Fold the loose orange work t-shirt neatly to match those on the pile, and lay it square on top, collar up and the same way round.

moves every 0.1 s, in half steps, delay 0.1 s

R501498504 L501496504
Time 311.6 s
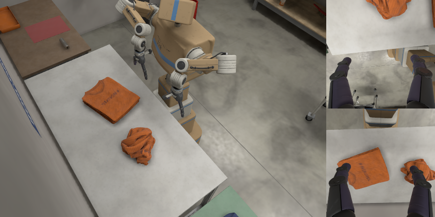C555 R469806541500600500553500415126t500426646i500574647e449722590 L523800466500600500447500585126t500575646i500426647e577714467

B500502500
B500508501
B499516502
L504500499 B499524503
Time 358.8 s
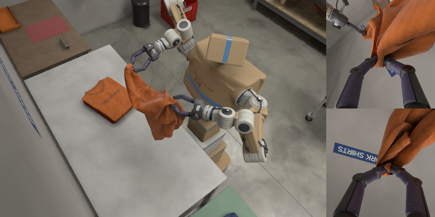C555 R467722465420532450558524422001t500505643i500523645e516695553 L515719416414520546491584447000t500509647i500493648e605748375

R512550490510484485500 L512428513526502480500e502424522
R513554488510484485500 L510430514527502480500e501428527
R513556488510484485500 L511432516525502478500e504426534
R515558487510484485500 L511430516525502478500e505422540
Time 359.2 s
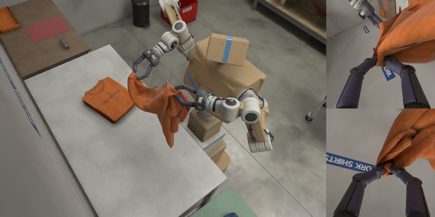C555 R469734462430545444569523431001t500505643i500523645e510698554 L517705418418524552504593464000t500509647i500493648e606732381

R515562487510484485500 L509432516525502478500e505422546
R515560487508484485500 L508434514526502480500e502426551
R512550490507488488500 L508446512520500484500e501440548
R509536493506492490500 L505460511516500489500e496456538
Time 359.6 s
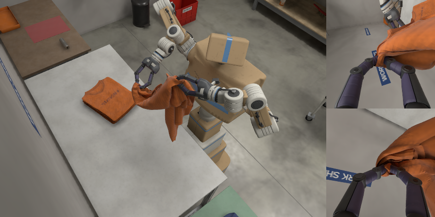C555 R472747459441555441578519440001t500505643i500523645e503701552 L519692421423526558518596480000t500509647i500493648e607717391

R505518496 L504476507
R504504499501496498500
hold
L501498504500500500500
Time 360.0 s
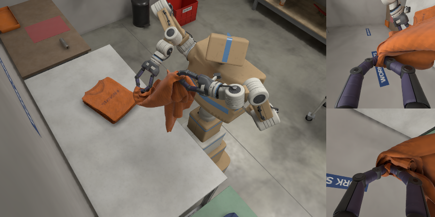C555 R473749458444557440580518443001t500506643i500523645e502702552 L519689421423526559520597484000t500509647i500493648e607714394

R501498504 L501498504
hold
hold
hold
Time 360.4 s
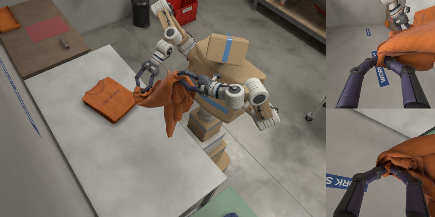C555 R473749458444557440580518443001t500506643i500523645e502702552 L519689421424526559520597484000t500509647i500493648e607714394

L502498506
hold
L502498506
hold
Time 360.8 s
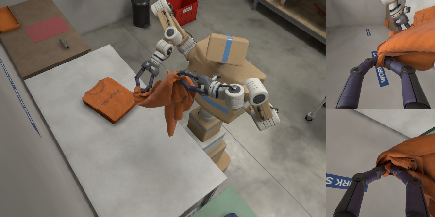C555 R473749458444557440580518443001t500506643i500523645e502702552 L519689421424526559520597484000t500509647i500493648e607714394

hold
hold
hold
hold
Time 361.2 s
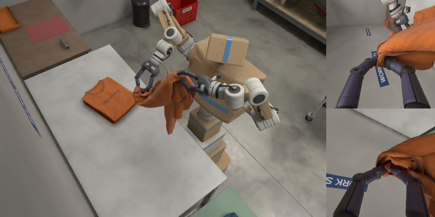C555 R473749458444557440580518443001t500506643i500523645e502702552 L519690422424526559520597484000t500509647i500493648e607714394

hold
hold
hold
hold
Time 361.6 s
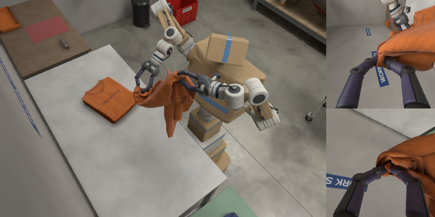C555 R473749458444557440580518443001t500506643i500523645e502702552 L519690421424526559520597484000t500509647i500493648e607714394

hold
hold
hold
hold
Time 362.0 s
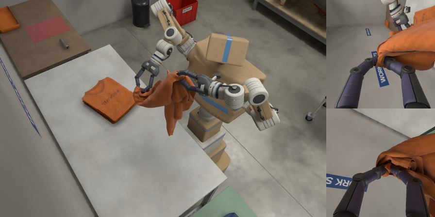C555 R473749458444557440580518443001t500506643i500523645e502702552 L519689422424526559520597484000t500509647i500493648e607714394

hold
hold
hold
hold
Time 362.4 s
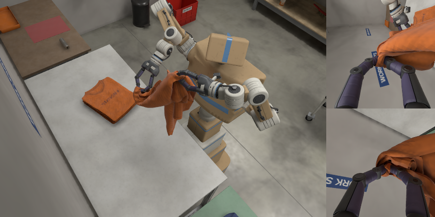C555 R473749458444557440580518443001t500506643i500523645e502702552 L519690422424526559520597484000t500509647i500493648e607714394

hold
hold
hold
Rt500523482i500458477
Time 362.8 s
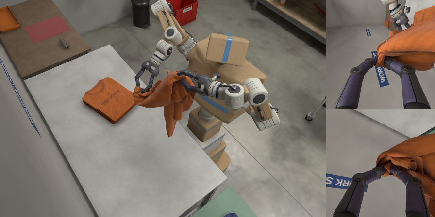C555 R473749458444557440580518443001t500505643i500523645e502702552 L519690422424526559520597484000t500509647i500493648e607714394

Rt500509491i500469486
Rt500480502i500493498
Rt500464504i500513502
Rt500460503i500520502
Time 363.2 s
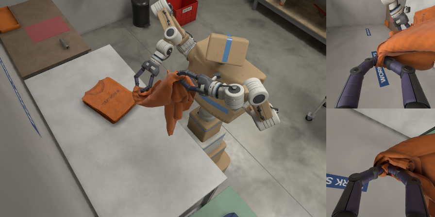C555 R473749458444557440580518443029t500479646i500525646e502702552 L519689422424526559520597484000t500509647i500493648e607714394

Rt500472501i500520502
Rt500488499i500509500
Rt500498500i500502500
hold
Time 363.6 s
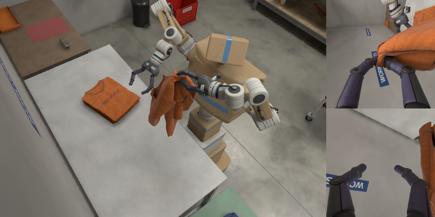C555 R473749458444557440580518443061t500460646i500538647e502702552 L519690422424526559520597484000t500509647i500493648e607714394

hold
hold
hold
hold
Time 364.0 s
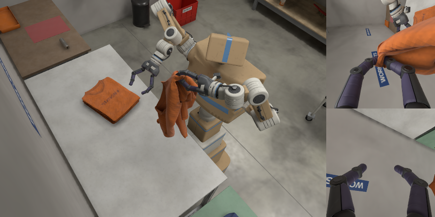C555 R473749458444557440580518443060t500461646i500538647e502702552 L519690421424526559520597484000t500509647i500493648e607714394

hold
hold
hold
hold
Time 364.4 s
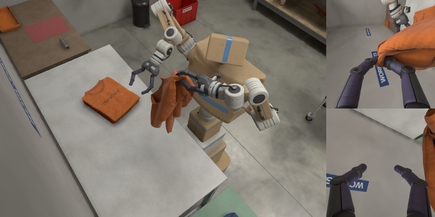C555 R473749458444557440580518443060t500461646i500538647e502702552 L519689422424526559520597484000t500509647i500493648e607714394

R504486513
R505472524e497502518
R509458539e494502529
R512450551e501500539
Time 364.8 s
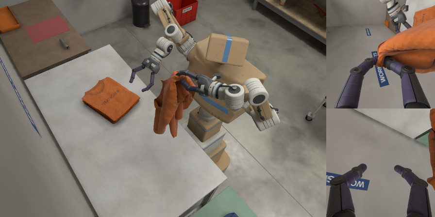C555 R474743463444557440580518443060t500461646i500538647e502702556 L519689421424526559520597484000t500509647i500493648e607714394

R518452562
R524462564
R534476561498500501500
R540488551496496499500
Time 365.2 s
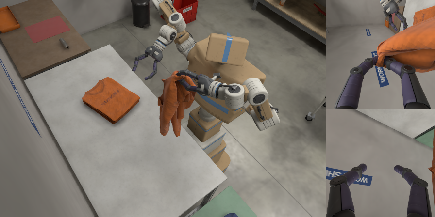C555 R479737474444556439580518443060t500461646i500538647e504702568 L519689422424526559520597484000t500509647i500493648e607714394

R534502538491488498500
R524514524485480498500e452544549
R519526515481476499500e434562546
R516536514479474500500e436574545
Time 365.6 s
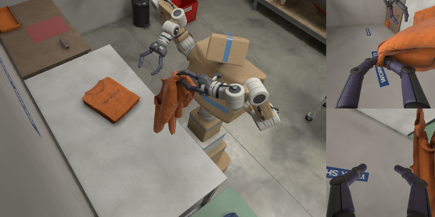C555 R484740479453550427587512452060t500461646i500538647e496710579 L519690422424526559520597484000t500509647i500493648e606714394

R519546515479474498500
R516538512485480498500e477552552
R510516507e503516532
Re505502511
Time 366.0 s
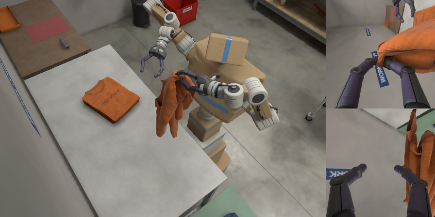C555 R487747481463541417593507463060t500461646i500538647e491720588 L519689422424526559520597483000t500509647i500493648e607714394

R504498499500500500500
hold
hold
hold
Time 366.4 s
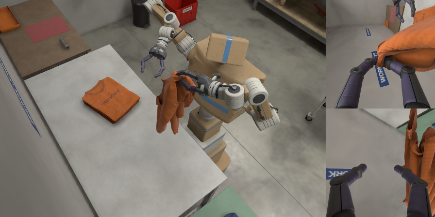C555 R487747481463541417593507463060t500461646i500538647e491720588 L519690422424526559520597484000t500509647i500493648e606714394

hold
R504498501
R506496498
hold
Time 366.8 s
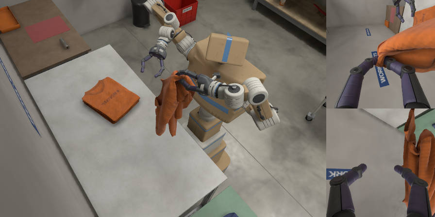C555 R487747481463541417593507463060t500461646i500538647e491720588 L519689422424526559520597484000t500509647i500493648e607714394

hold
hold
R503498503
hold
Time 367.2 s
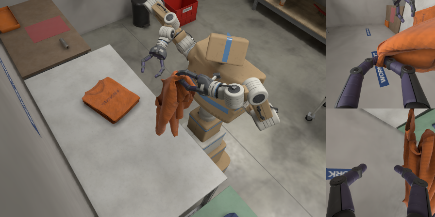C555 R487747481463541417593507463060t500461646i500538647e491720588 L519690422424526559520597484000t500509647i500493648e607714394

hold
hold
hold
hold
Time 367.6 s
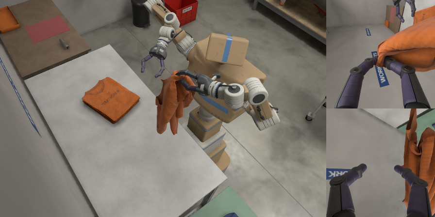C555 R487747481463541417593507463060t500461646i500538647e491720588 L519690422424526559520597484000t500509647i500493648e607714394

hold
hold
hold
hold
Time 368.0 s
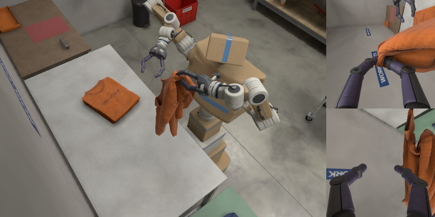C555 R487747481463541417593507463060t500461646i500538647e491720588 L519690422424526559520597484000t500509647i500493648e607714394

hold
hold
hold
hold
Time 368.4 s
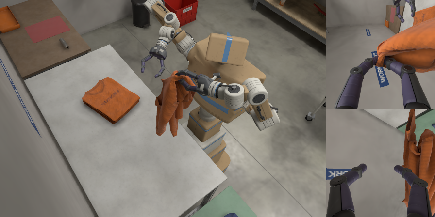C555 R487747481463541417593507463060t500461646i500538647e491720588 L519690422424526559520597484000t500509647i500493648e607714394

hold
hold
hold
hold
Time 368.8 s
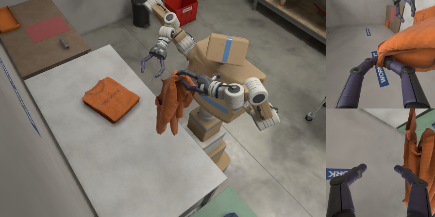C555 R487747481463541417593507463060t500461646i500538647e491720588 L519690422424526559520597484000t500509647i500493648e607714394

hold
hold
hold
hold
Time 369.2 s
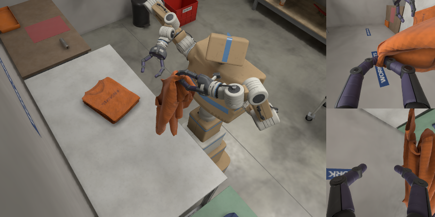C555 R487747481463541417593507463060t500461646i500538647e491720588 L519690422424526559520597484000t500509647i500493648e607714394

hold
hold
hold
hold
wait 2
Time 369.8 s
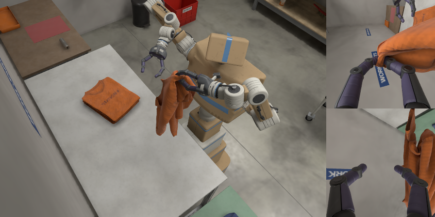C555 R487747481463541417593507463060t500461646i500538647e491720588 L519690422424526559520597484000t500509647i500493648e607714394

hold
hold
hold
hold
